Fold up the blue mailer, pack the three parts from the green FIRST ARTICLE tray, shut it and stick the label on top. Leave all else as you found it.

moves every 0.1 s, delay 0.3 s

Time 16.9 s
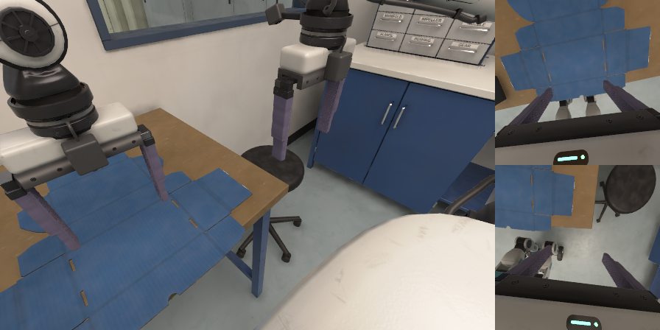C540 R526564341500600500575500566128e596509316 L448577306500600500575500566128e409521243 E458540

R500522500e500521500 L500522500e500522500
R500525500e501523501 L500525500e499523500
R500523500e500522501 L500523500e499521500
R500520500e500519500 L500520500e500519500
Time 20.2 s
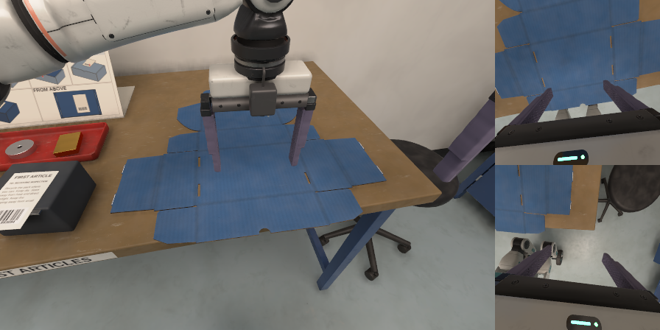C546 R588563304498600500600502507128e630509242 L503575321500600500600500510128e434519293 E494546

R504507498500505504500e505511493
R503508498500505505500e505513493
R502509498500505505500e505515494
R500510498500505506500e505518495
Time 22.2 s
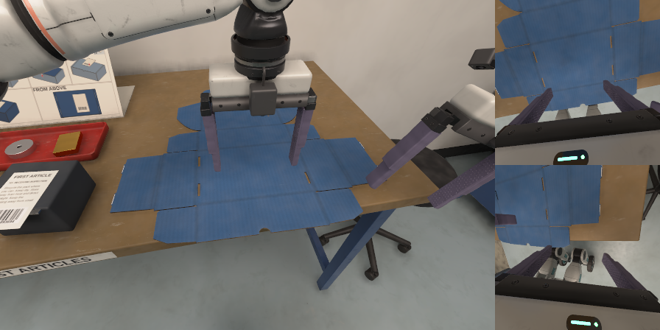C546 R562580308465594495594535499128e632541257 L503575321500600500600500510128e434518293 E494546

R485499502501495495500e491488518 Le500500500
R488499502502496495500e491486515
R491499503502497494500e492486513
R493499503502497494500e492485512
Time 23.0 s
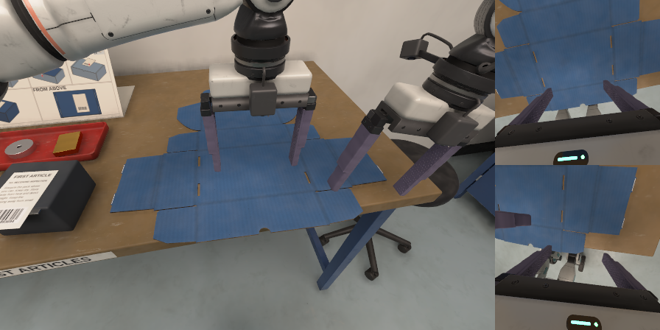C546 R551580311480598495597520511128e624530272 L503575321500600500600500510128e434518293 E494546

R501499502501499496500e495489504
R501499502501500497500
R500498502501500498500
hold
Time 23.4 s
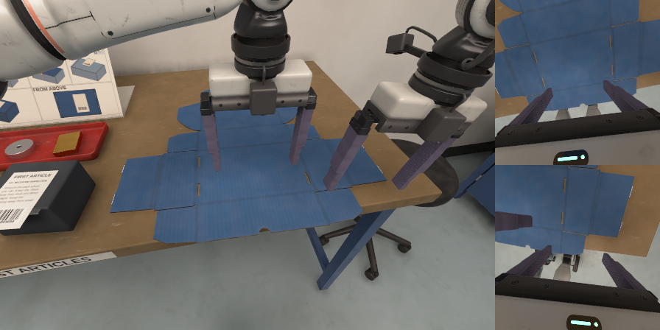C546 R551579312489599498598511514128e621525275 L503575321500600500600500510128e434518293 E494546

R500500500
hold
hold
R500503500500500500476 L477504489500499499476
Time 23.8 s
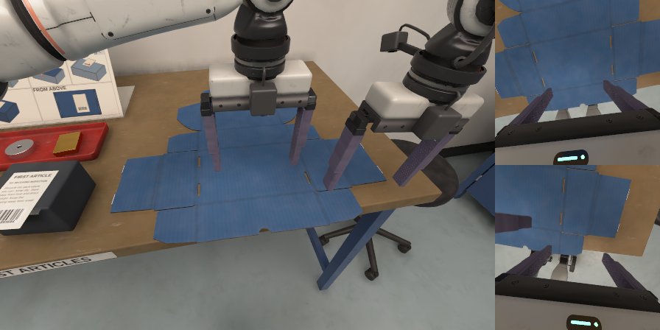C546 R551578312491600499599509514128e621524275 L503575321500600500600500510128e434518293 E494546

R501505500500500499460 L455509477500499497460
R499505500500500499460 L446510473500499496460
R500506500500500500460e500498499 L447510473500499497460
R501507500500500500460 L447510473500499498500
R500506500501500500460 L448510473499498498460
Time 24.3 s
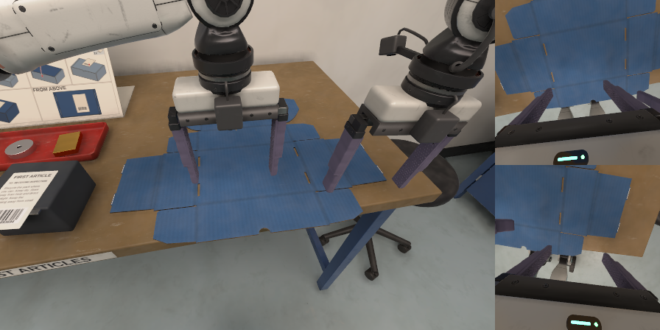C546 R551580312492600499599508514118e621524275 L488578314504600501599496511128e415521290 E494546

R500505500500500500460 L454509476499499498460
R501504500500500500460 L462508480499499499471
R501503500500500500469 L478505488
L493501496499500500500
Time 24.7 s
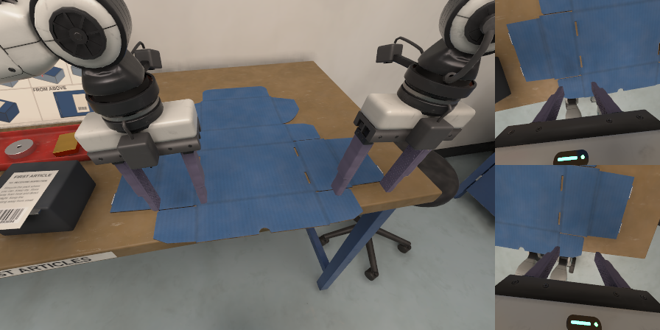C546 R551583312491600499599509514061e621524275 L464583302509600502599491513041e390527277 E494546

R500500500
hold
hold
hold
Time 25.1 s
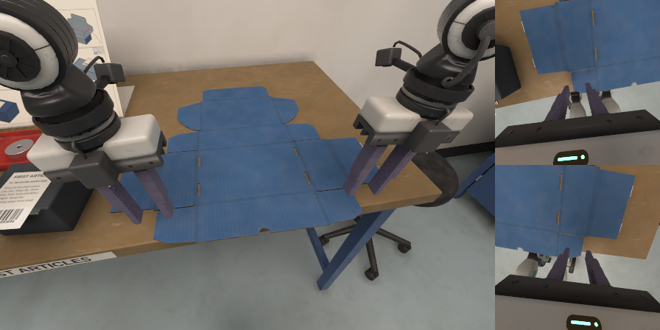C546 R551583312491600499599509514041e621524275 L460583300509600501599491514040e385528272 E494546

R500515500 L499515500
R499529500 L499529500e496511498
R500527500 L499527500e498510499
R500517500 L500517500e498506499
R500509500 L500509500
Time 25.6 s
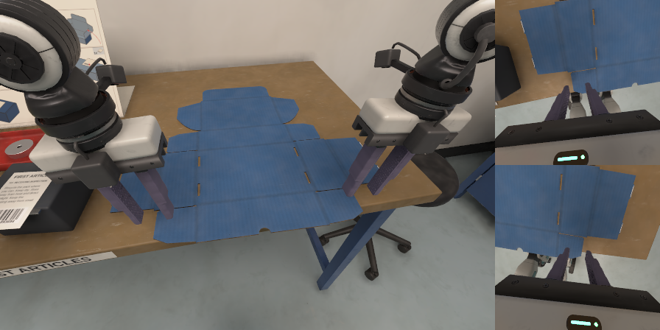C546 R551590312492600499599509514041e621527275 L460590300509600501599491514040e384531272 E494546

hold
hold
R494503499 L506504500
R489502498 L511503501
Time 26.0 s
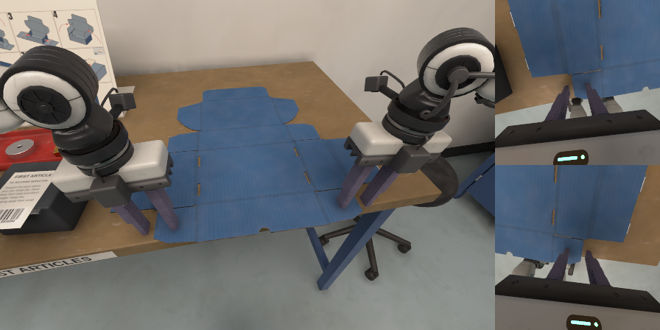C546 R551593313492600499599508514040e622528275 L460594300509600501599491514040e384532273 E494546

R488502498 L512502501
R492500499 L509501501
R495495499 L506496501
R495489499 L505489501
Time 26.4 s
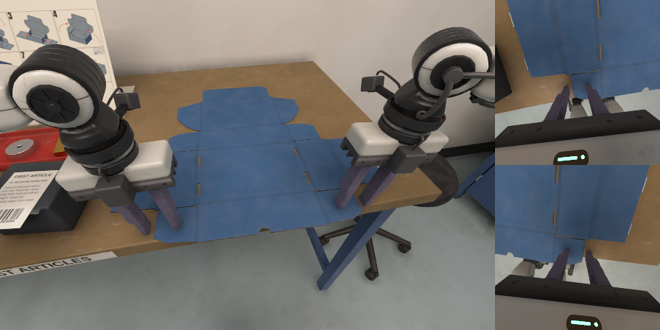C546 R549593312493600499599507513042e620527277 L462594300507600501599493514042e387532275 E494546

R493482499 L507482501501500497500
R489477498500500504500 L511477501501500495500
R480471497499500508500 L521471503501500492500
R470468496498499512500e496490502 L530467504502500489500
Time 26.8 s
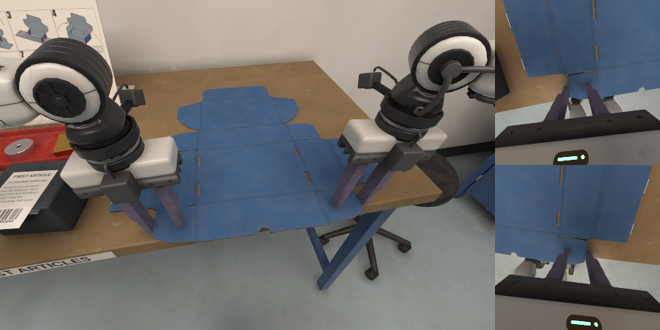C546 R548590312493600499599507513042e619526278 L463591300507600501599493514042e387530275 E494546

R463474495498499516500e497493501 L537474505502500484500
R461485495497500518500 L539486506502501481500
R459498494497500516500 L542499506502501483500
R457510494498500513500 L544511507502500488500
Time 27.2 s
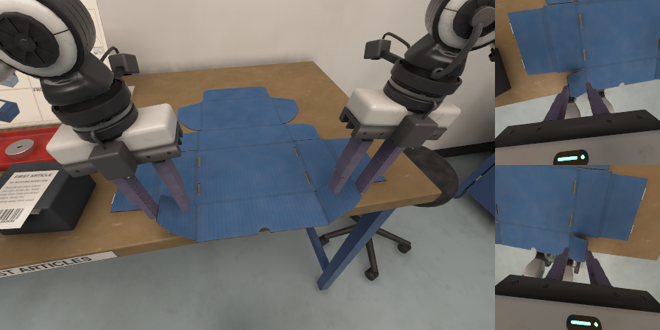C546 R538576311479598498597521513041e618522279 L473576302521598503597479514041e389526277 E494546

R460524495498499508500 L540524506501500492500e517513514
R467532496499500504500 L533532505500500495500
R477527496500500503500 L523527503
R488523497 L514523501
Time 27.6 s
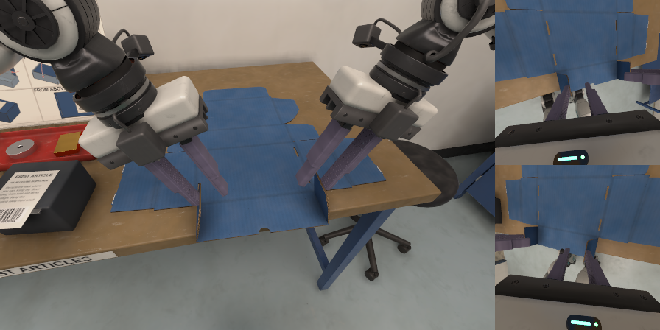C546 R522577309463593495592537513041e614525283 L489577304537593505592463513040e394531281 E494546

R495515499e499503502 L506515501
R499503500 L501503501
R504486501 L495486500
R511470501500500500500 L488470499500500501500
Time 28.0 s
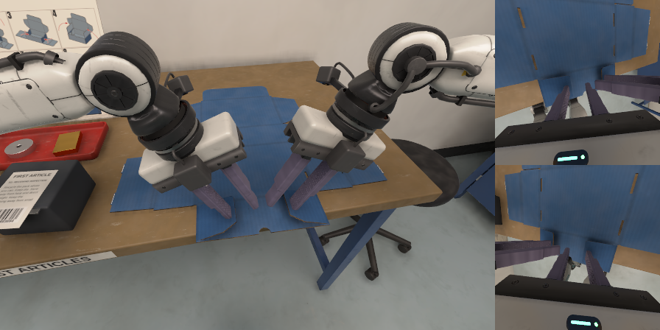C546 R514588307460592494591540513041e611528286 L497588305540592505591460513040e398536284 E494546

R520464502501500497500 L480464497500500503500
R526467504501500493500 L475467496499500506500
R528470505501500490500 L471471496498500509500
R530473508501500489500e498481496 L469474499498501511500
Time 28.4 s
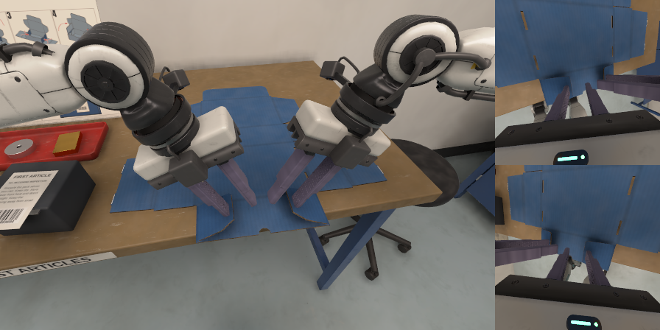C546 R517580308461592495591539513041e614524283 L494580304539592505591461513040e395531282 E494546

R528485525501500490500 L466485516499500510500
R524498543501500492500 L465498534499500508500
R520506552500500493500 L466506544498500507500e502499501
R517507553501500494500 L469507546499500506500
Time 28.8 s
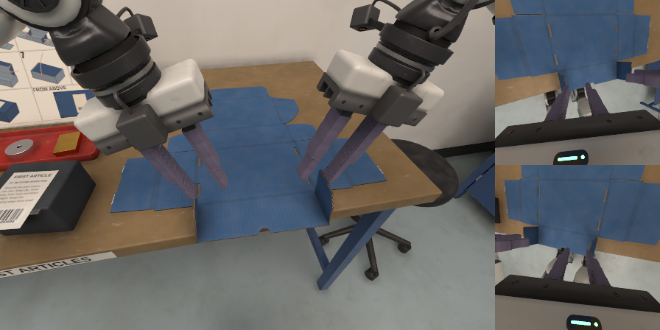C546 R530567311474597497596526513041e613518282 L481568305526596504596473513040e394523280 E494546

R513509553502500495500e478500518 L472509548500500505500
R510512554502500496500e474500520 L476513549500500504500
R507514555501500496500e470501520 L478514550500500504500
R506515555502500496500 L480515550501500504500
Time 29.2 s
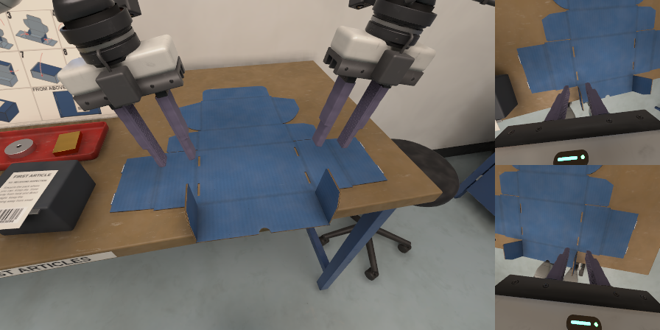C546 R538569333483599497598517513041e605518290 L466569323517598502598483514040e396523281 E494546

R505517554502500496500 L481517550501500504500
R504518549502500497500 L482518546501500504500
R503513531 L489512529
R501505511
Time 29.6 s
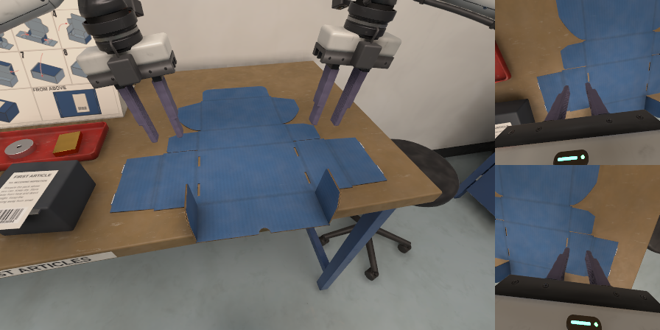C546 R542576360489599497598511514041e589520299 L456576348512599500598489514040e406525287 E494546

hold
L500500501
R500504502 L500504502
R500521507500500499500 L498522506
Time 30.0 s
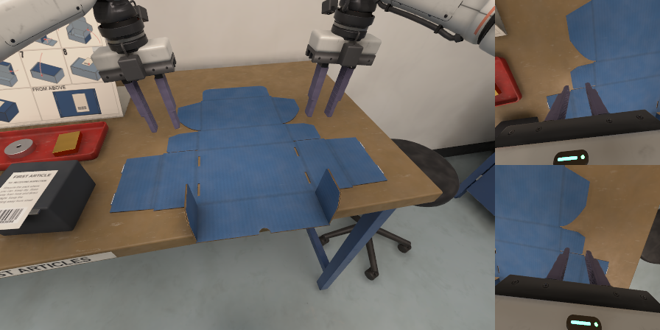C546 R543579368490600498599510514041e583522302 L453579355510600501599490513040e411526290 E494546

R501539511 L496539510500500501500
R500537508 L497537508e502513501
R500522503 L501522503
R494508499 L506508500
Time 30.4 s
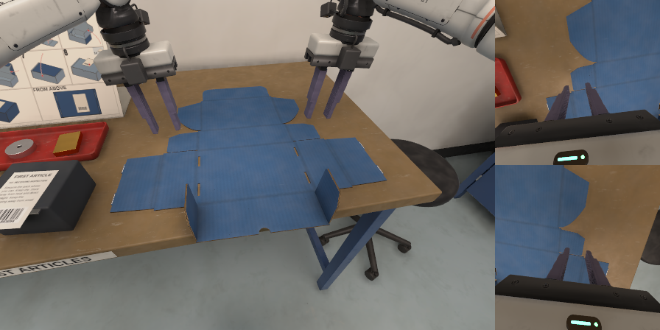C546 R543588370491600498599509514041e581526304 L452588357509600501599491513040e412531290 E494546

R489502498 L511503501
R489502498500500500500 L512503501
R494501499 L509502501
R496495499 L506496501
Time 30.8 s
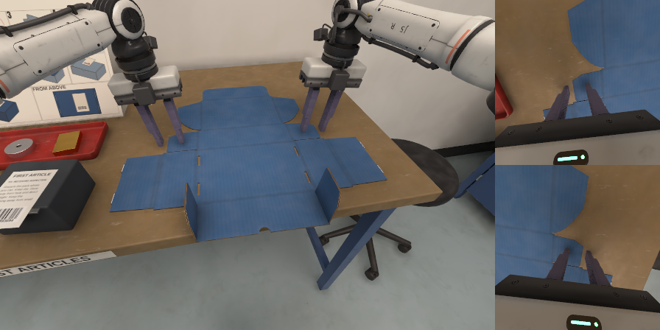C546 R541593371492600499599508514041e580528304 L453593359508600501599492514042e414532291 E494546

R496489500 L506490501
R494481499500500502500 L508482500501500497500
R489476498500500504500 L512476501501500496500
R480471497499500507500 L521470502501500493500
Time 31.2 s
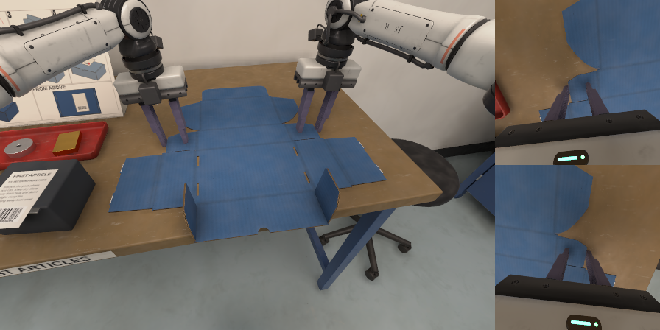C546 R540592370493600499599507514042e579527304 L454592359507600501599493514042e415531291 E494546

R470468496498499511500 L531467504501501489500
R463474495498499516500 L538474505502501484500
R461485495497499518500e500500499 L540486505503500482500
R459499494497500515500 L542499506502500484500
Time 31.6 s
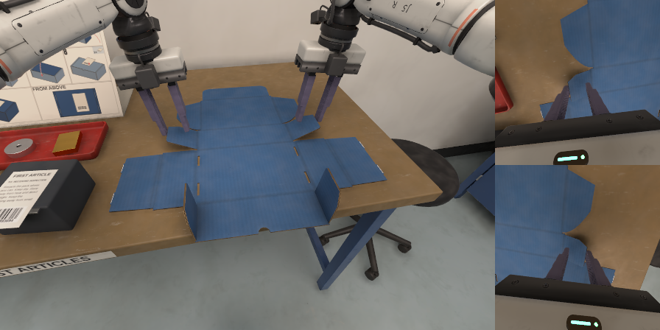C546 R536580370487599499598513513042e576523304 L459581360513599502598487514042e418526292 E494546

R457510494498500511500 L544511506501500488500
R461524495498500508500 L541525506500500492500e514516505
R468533496498500505500 L533534505e515517504
R477528496 L523527503500500497500e510513503
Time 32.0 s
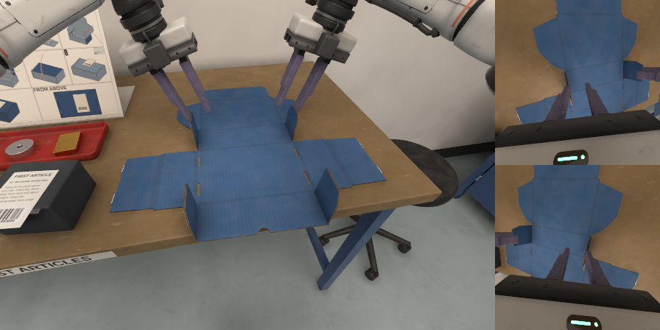C546 R516574367464593496592536513040e575524305 L479574362537593506592463513040e421529293 E494546

R487523497 L513522501
R494515499 L505515501
R499504500 L501504500
R505486501500500500500 L495487500
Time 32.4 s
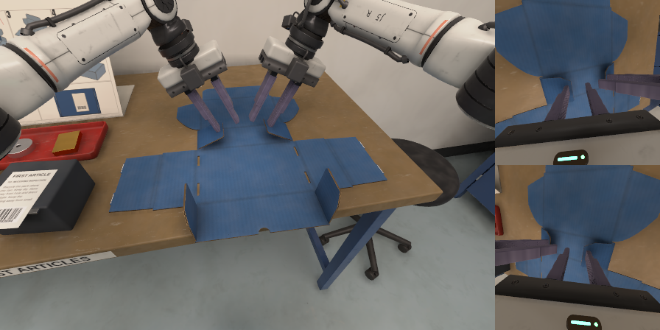C546 R506586366460592494591540513041e572531306 L488586363540591505590459513040e426535294 E494546

R512470502500500499500 L489471499500500501500
R520463503501500497500 L480463497500500504500
R525466504501500494500 L474466496499500507500
R529470505501500491500 L471470496499500509500
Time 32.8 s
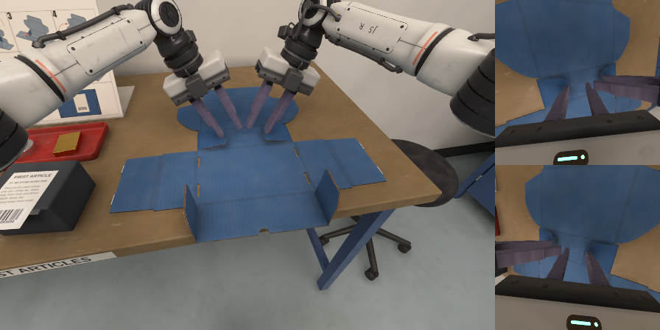C546 R507584366461592494591540513041e573528305 L488584363540591505590459513040e425533294 E494546

R532473502501500489509 L469473493498501511509
R541484492502500489500 L463484481498500511500
R549496481502500490518 L459496468498500510518e456494486
R554504475501500491500 L455504460499500509500e446497480
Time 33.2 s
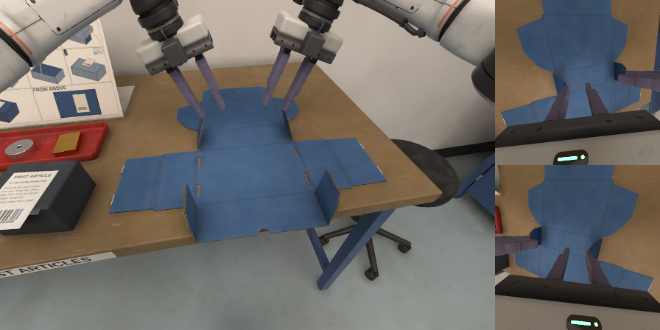C546 R519569367470595496594530513041e572519304 L476570361530595504594470513040e425523293 E494546

R555507472500500492507 L455507457498500508507
R554513469500500493500 L456513455498500507500
R551518469500500494504e547504472 L460519455498501505505
R544528472500500495500e540510474 L466529460498500504500
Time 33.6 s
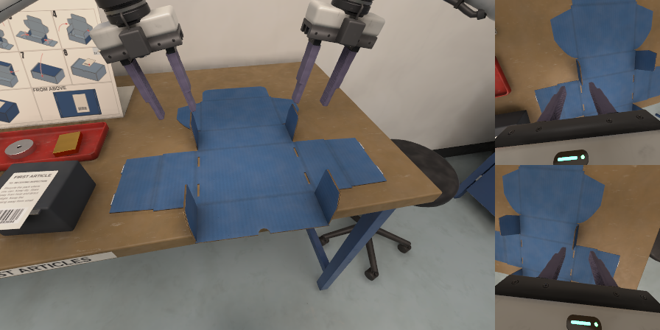C546 R540568359485599499598515514066e593518297 L457568347515599503598485514065e403522285 E494546

R534536478499500496500e531515478 L473537469498500503500
R520528487 L485529482498500502500
R507511495 L495511493
hold
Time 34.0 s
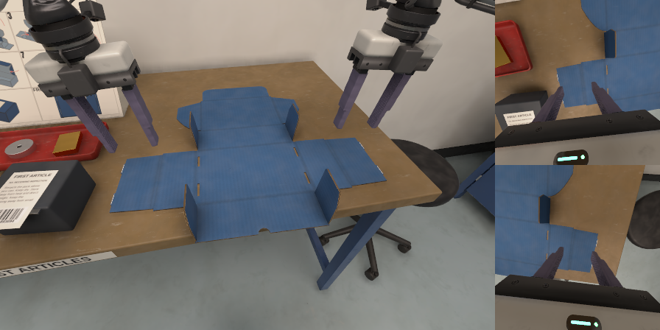C546 R563580345494600500599506513070e611522285 L439580328507600502599493514070e385528273 E494546

hold
R500516500 L500516500
R500530500 L499531500
R500528500 L499528500
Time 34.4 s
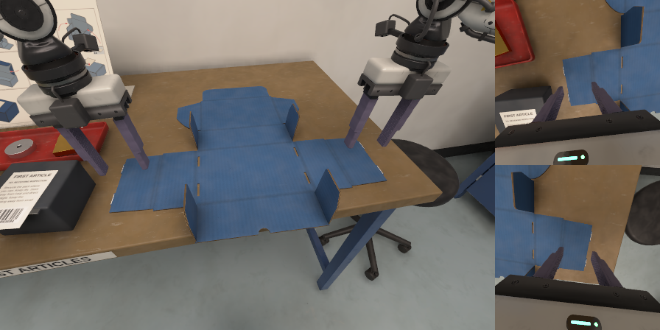C546 R565583344494600499599506513070e613523284 L438583326506600501599494514070e384529272 E494546

R499517499 L501516500500501500500
R495507498 L505507500
R492502499 L508503501
R492502500 L509503501
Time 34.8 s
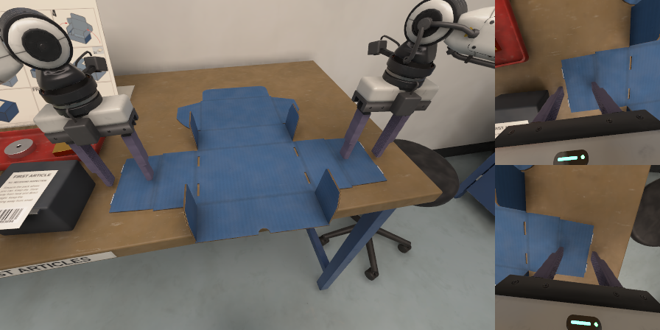C546 R565593344494600499599506513070e613527284 L438593326506600500599494514070e383534271 E494546

R494500500 L507501501
R496494500 L505495501
R496486500500499503500 L505487501501500497500
R493478499500499504500 L508478501501500495500e499489498
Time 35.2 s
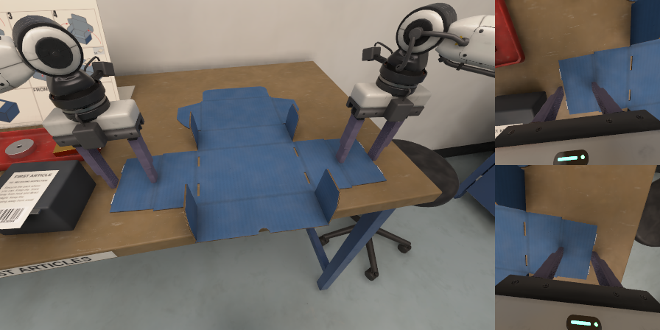C546 R563593344496600499599504513071e613527285 L440594327504600501599496513071e385534273 E494546

R489474498499500505500 L511473501501500494500
R482472498499500507500 L517472502501500493500
R477473497499500508500 L523473503501501492500
R471476496499499508500 L529477504501501492500
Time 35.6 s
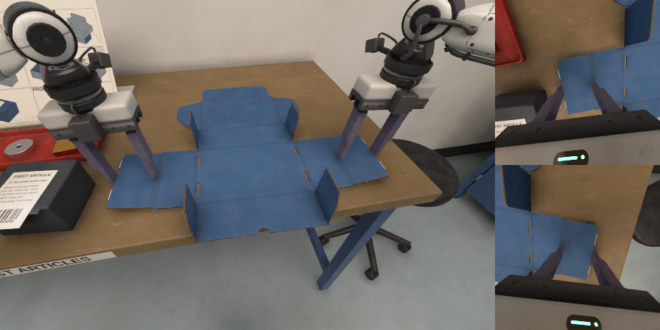C546 R562587343493600499599507513071e612525285 L441587327507600501599493514072e384530273 E494546

R468482496499499507500 L532483505501500493500
R467490496499500506500e491494506 L534490505501500494500
R470496496 L531496504
R482495498500499503500 L519495503500501497500
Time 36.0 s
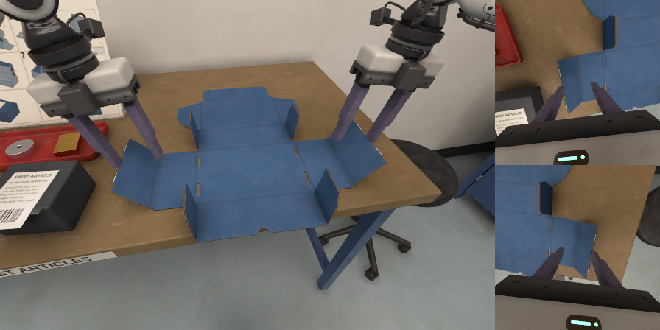C546 R553575342485599498598516513071e610522287 L449576328516599502598484514071e388527276 E494546

R497492500 L503493501
R518497503 L482497497
R535506505 L465507495
R541514506 L459515494500500499500e473509476
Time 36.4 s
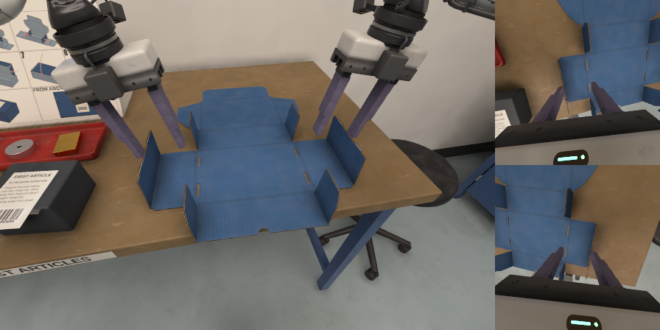C546 R544572341481598498597520514070e607520288 L459572329519598502597481513070e392526279 E494546

R538519505499500501500 L462519495500500499500e475508475
R528528504499500502500 L472527496500500498500e480513479
R518533503500500503500 L483533497500500497500
R509522501 L492523499
